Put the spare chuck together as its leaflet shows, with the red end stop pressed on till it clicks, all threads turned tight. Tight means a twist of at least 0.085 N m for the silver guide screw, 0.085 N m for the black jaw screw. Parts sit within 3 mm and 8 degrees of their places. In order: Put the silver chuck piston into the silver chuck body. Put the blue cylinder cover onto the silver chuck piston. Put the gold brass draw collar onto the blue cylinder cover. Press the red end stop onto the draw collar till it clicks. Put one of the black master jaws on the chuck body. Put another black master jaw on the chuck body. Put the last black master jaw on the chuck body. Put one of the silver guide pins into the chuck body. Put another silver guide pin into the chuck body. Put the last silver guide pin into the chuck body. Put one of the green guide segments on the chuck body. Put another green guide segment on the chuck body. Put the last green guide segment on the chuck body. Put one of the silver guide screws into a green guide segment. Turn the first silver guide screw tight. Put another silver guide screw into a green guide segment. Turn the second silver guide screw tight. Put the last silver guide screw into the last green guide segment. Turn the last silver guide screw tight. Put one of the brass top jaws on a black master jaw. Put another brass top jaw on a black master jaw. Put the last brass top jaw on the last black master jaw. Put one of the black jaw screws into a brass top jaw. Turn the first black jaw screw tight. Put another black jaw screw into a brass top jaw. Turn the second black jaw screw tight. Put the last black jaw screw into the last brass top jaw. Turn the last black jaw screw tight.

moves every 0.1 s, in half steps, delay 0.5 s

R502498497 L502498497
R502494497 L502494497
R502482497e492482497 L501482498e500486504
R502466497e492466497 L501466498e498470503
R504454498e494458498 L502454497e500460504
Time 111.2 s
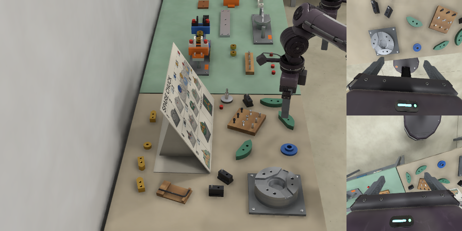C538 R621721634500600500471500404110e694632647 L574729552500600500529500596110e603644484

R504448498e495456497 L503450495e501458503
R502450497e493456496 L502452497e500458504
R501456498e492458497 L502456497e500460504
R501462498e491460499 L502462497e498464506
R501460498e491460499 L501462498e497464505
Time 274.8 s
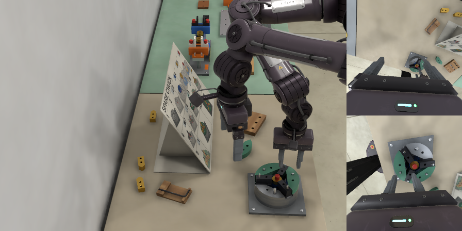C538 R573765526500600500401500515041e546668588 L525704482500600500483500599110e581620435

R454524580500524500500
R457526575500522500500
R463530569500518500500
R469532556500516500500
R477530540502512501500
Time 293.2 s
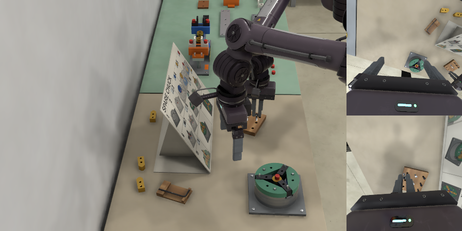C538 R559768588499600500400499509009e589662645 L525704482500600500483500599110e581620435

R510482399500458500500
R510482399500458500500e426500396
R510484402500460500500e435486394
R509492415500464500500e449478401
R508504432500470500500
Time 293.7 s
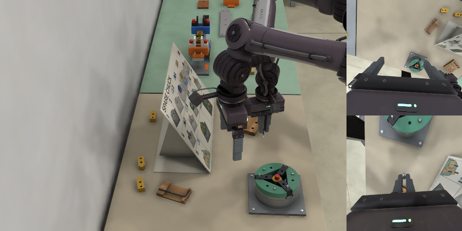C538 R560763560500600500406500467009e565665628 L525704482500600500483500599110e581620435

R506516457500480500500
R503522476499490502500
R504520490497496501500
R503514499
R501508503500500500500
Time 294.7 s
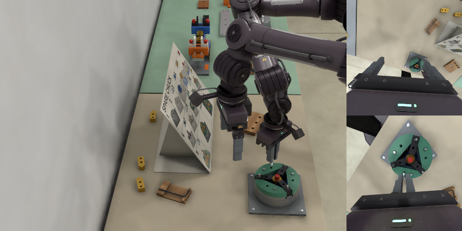C538 R562766532500600500427500432009e548666597 L525704482500600500483500599110e581620435

hold
R503500502
hold
hold
hold
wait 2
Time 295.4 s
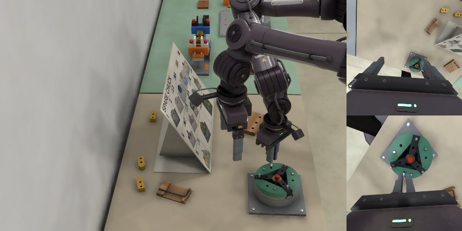C538 R562766532500600500427500432009e548666597 L525704482500600500483500599110e581620435

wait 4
R502502497502500501500
R500506496
R501508498
R503508499
R503510499
R502510501
R502508501
R503508499
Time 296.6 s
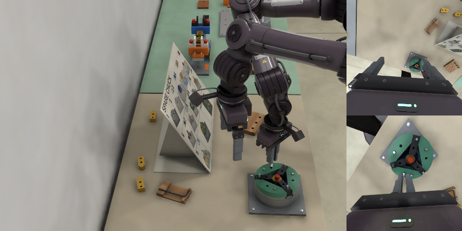C538 R562767532500600501427500432009e547667596 L525704482500600500483500599110e581620435

R503510499
R502510501
R502510501
R503506499
R501502498
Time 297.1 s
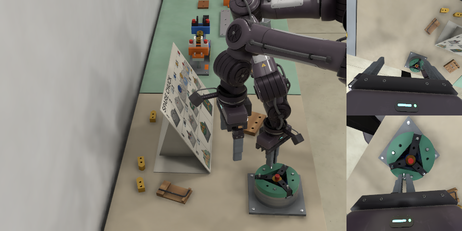C538 R562770532500600501427500432009e547668596 L525704482500600500483500599110e581620435

hold
hold
R501500498500544500500
R501500498500588500500
R501500498500600500500
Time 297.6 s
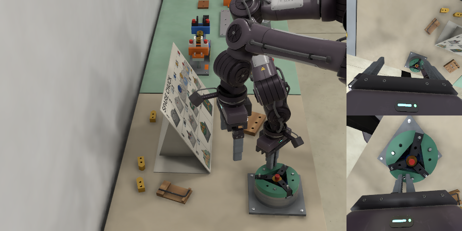C538 R562773532500600501427500432009e548670596 L525704482500600500483500599110e581620435

R501500498499602502500
R501500498499604502500
R501500498499602502500e506516509
R501500498499602502500
R501500498500602500500e500500500
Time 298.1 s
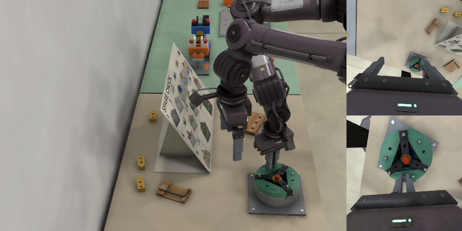C538 R562773532500600501405500468009e548672597 L525704482500600500483500599110e581620435

R501500498500602500500
R501500498499602502500e503508502
R501500498499602502500e498496499
R501500498500600500500
R501500498500600500500e503508502
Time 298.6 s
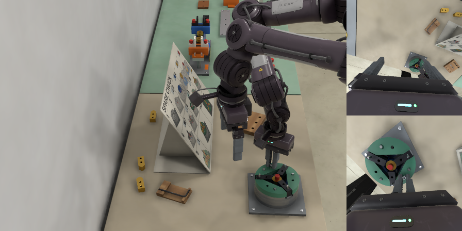C538 R562773532500600501421500561009e550678599 L525704482500600500483500599110e581620435

R500500500499602502500e499496497
R500500500499602502500
R500500500500600500500e503506499
R500500500500602500500e497494493
R500500500500602500500
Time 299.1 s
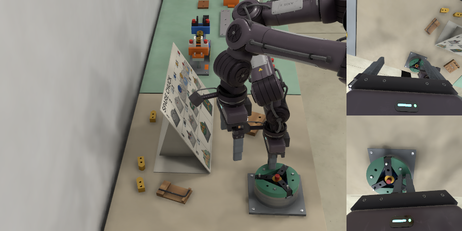C538 R562773532501600500516500599009e551678600 L525704482500600500483500599110e581620435

R500500500500600500500e503508499
R500500500500600500500e498494496
R502500501500602500500
R502500501500602500500e500500496
R502500501500600500500e497494493
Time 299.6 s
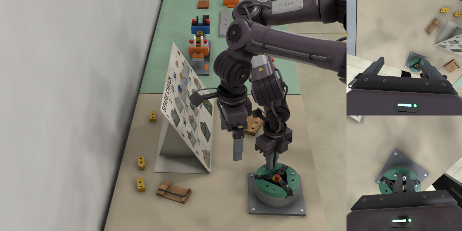C538 R562773532500600500591500541009e551678600 L525704482500600500483500599110e581620435

R502500501500600500500
R502500501500602500500
R502500501500594500510e507516504
R502500501500560500506
R502500501500522500500
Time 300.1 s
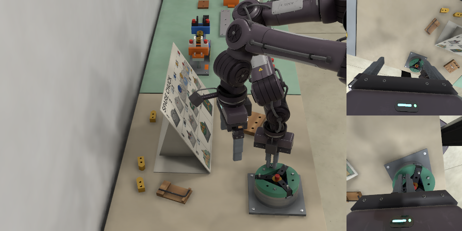C538 R562773532500600500585500448009e551678600 L525704482500600500483500599110e581620435

hold
R502500501500500500500
R502498501
R502498501500492500500
R503496499500456500500
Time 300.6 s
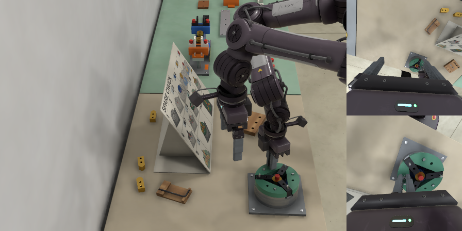C538 R562773532500600500535500406009e552681601 L525704482500600500483500599110e581620435

R503498499500416500500
R503498499500398500500e490478489
R503498499500396500500
R503498499500396500500
R503498499500396500500e490476489
R502498501500398500500
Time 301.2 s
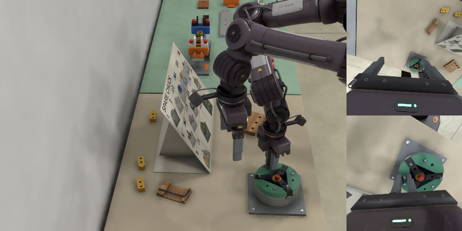C538 R562773532500600500556500417015e552680601 L525704482500600500483500599110e581620435

R502500501500396500500
R503500499500396500500e493480486
R503498499500396500500
R503498499499396502500e494476484
R503498499499396502500
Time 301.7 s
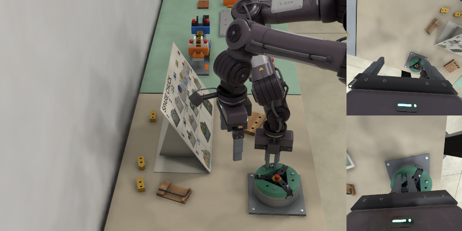C538 R562772532500600500600500503015e549673598 L525704482500600500483500599110e581620435

R502498501500396500500
R502498501500396500500e494470480
R503500499500396500500
R503500499500396500500
R501498498500396500500
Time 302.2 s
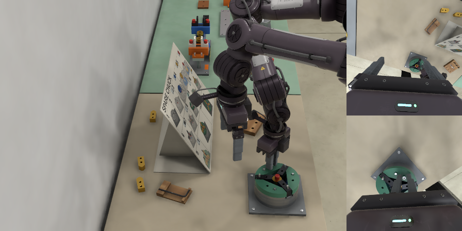C538 R562773532500600500551500586015e547667595 L525704482500600500483500599110e581620435

R502498501500396500500
R502498501500396500500e498488492
R502498501500396500500
R502498501500396500500e499500502
R503498499500396500500
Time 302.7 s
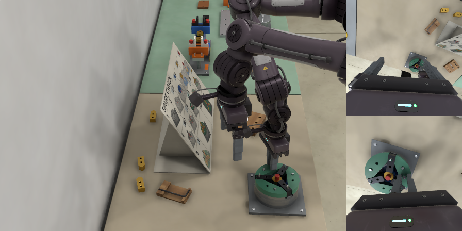C538 R562773532500600500464500593015e545661590 L525704482500600500483500599110e582620435

R502500501500396500500e499504502
R502500501500396500500
R503498499500396500500e500504504 Le495504504
R503498499500404500485
R503500502500440500500
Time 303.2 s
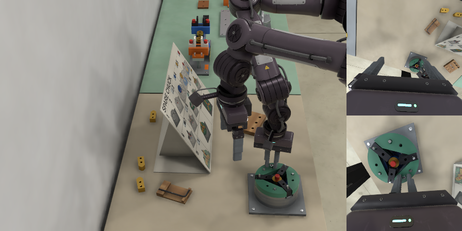C538 R562772532500600500400500509015e545657587 L525704482500600500483500599110e581619435

R500500500500476500500
hold
hold
R503498499
hold
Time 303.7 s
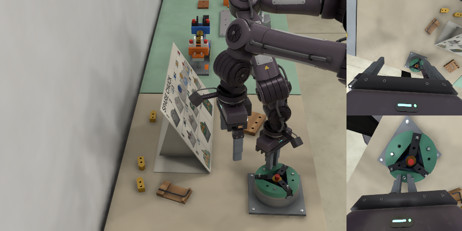C538 R562773532500600500433500425015e545657587 L525704482500600500483500599110e581620435

hold
hold
R503498499499544502500
R503498499499588502500
R503498499500602500500
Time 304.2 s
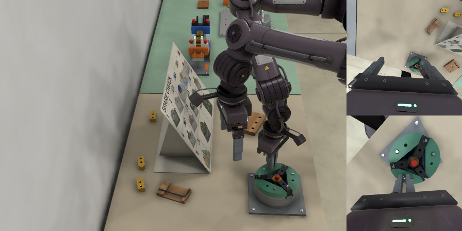C538 R562773532500600501438500422009e545656587 L525704482500600500483500599110e581620435

R503498499498602499500
R503498499499602502500
R503498499500602500500
R503498499500602500500
R501498498500602500500
R501498498500602500500e505520510
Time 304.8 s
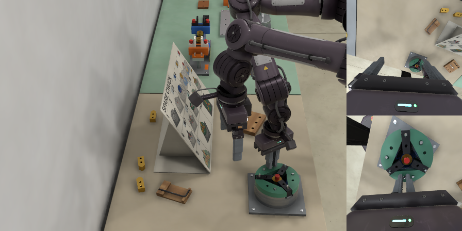C538 R562773532500600501403500474009e546663592 L525704482500600500483500599110e581620435

R501498498499602502500
R500498500499600502500
R500498500500602500500
R500498500500602500500e507518507
R500498500502602501500
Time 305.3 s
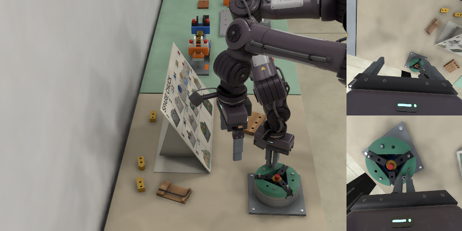C538 R562773532500600500425500567009e548670596 L525704482500600500483500599110e581620435

R500498500502602501500
R500498500499602502500
R502500501499602502500e500498500
R502500501500602500500
R502500501500602500500e502506501
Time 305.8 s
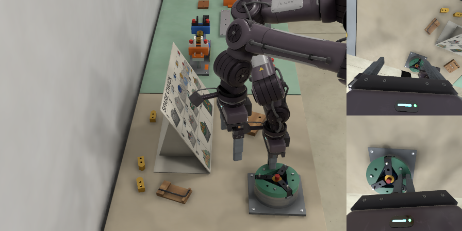C538 R562773532500600500514500599009e550676599 L525704482500600500483500599110e581620435

R502500501500602500500e497494493
R502500501500602500500
R502500501500602500500e501504498
R502500501500602500500e496492495
R502500501500602500500
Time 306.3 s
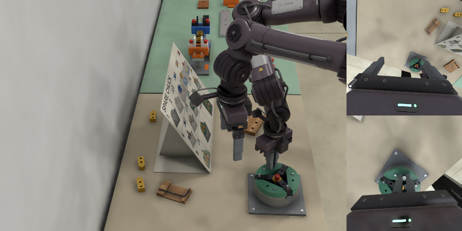C538 R562773532500600500590500543009e551678600 L525704482500600500483500599110e581620435

R502500501500602500500
R502500501500594500510e505514503
R502500501500560500506
R502500501500522500500
R502500501500506500500
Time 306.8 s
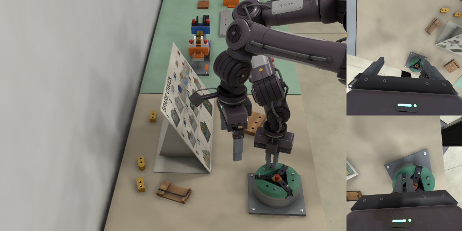C538 R562773532500600500590500457009e551677600 L525704482500600500483500599110e581620435

R503498499
R503496499
R503496499500492500500
R503496499500454500500
R503498499500414500500
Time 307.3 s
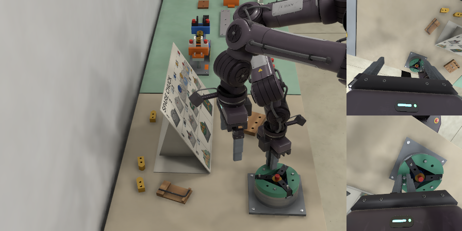C538 R562773532500600500543500410015e552680601 L525704482500600500483500599110e581620435

R503500499500400500500e491480492
R503498499500398500500
R503498499500396500500
R502498501500394500500e491474487
R503498499500396500500
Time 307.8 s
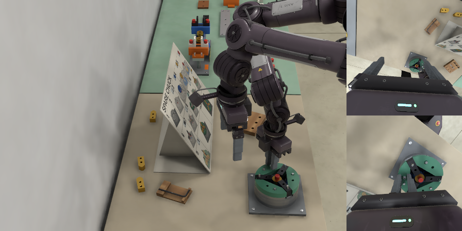C538 R562772532500600500556500417015e551680601 L525704482500600500483500599110e581620435

R503498499500396500500
R502500501500396500500
R502500501500396500500e493476486
R503498499500396500500
R503498499499398502500
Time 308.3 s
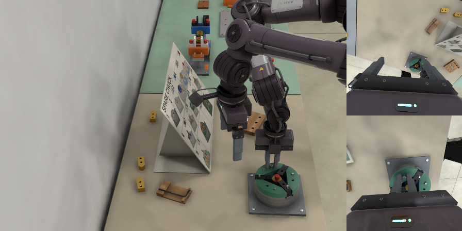C538 R562772532500600500600500502015e549674598 L525704482500600500483500599110e581620435

R503498499499396502500e494472484
R503498499500396500500
R502498501500396500500
R502500501500396500500
R503500499500396500500e495470475
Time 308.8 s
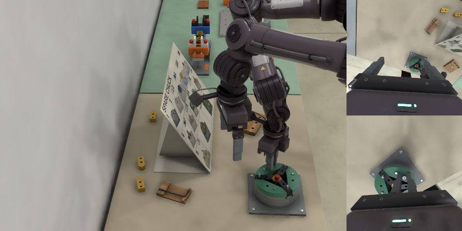C538 R562773532500600500543500590015e547666594 L525704482500600500483500599110e581620435

R500498500500396500500e497480486
R500498500500396500500e499494497
R502498501500398500500e499502502
R502498501500396500500e501500503
R502498501500396500500e499502502
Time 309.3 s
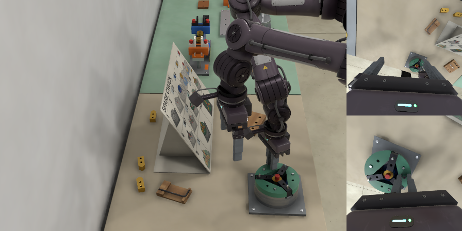C538 R562773532500600500455500589015e545661590 L525704482500600500483500599110e581620435

R503500499500396500500e498502499
R503500499500396500500
R503498499500398500500e499496497
R503498499500404500500
R502500501500440500500
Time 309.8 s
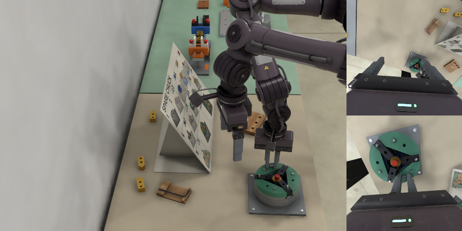C538 R562772532500600500400500509015e545658588 L525704482500600500483500599110e581620435

R502500501500480500485
R503500502500496500500
R502500501500498500500
R503500499500498500500
hold
